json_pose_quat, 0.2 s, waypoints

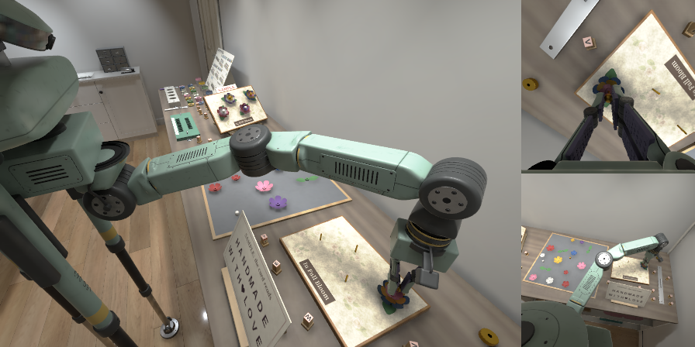R 739 -423 937, 0 0 -100, -70 72 0, 11. Base. Camera 397 -567 1406, 29 76 -58, 92 -38 -4
{"arm": {"position": [0.739, -0.423, 0.937], "rotation": [0.000, 0.377, -0.926, 0.000], "gripper": 0.011}, "base": [0.000, 0.000, 0.000]}

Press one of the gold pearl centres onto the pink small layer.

{"arm": {"position": [0.739, -0.423, 0.936], "gripper": 0.000}}
